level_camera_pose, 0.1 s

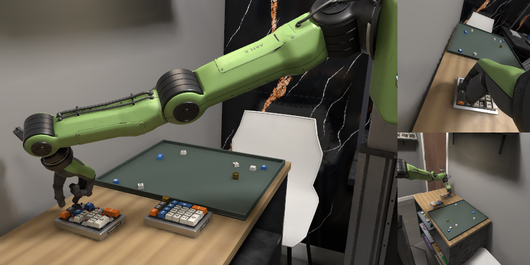R -302 445 854, -25 97 7, 63 11 77, 10, tips 15 29 124, 15 64 126, 6 43 74, -10 41 66. Base. Camera 500, 0 31 95, 100 -1 0
R425611464475597507563511577010t500500500i500500500m500500500r500500500 B500500500

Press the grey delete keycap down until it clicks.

R424612464475597507563511577010i500501500m500500499r500500499
